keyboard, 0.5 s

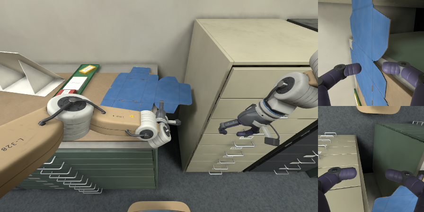R 262 406 247, -21 97 12, -98 -21 0, 42, tips 0 -30 130, 0 29 131. L 14 489 443, 7 42 91, -1 91 -42, 30, tips 0 25 129, 0 -22 130. Base. Head 0 46. Camera 553, 0 72 69, 100 0 0

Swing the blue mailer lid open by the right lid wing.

L> d5 f47 w37 e3 l2 x6 thumb 0 -2 0 index 0 5 0
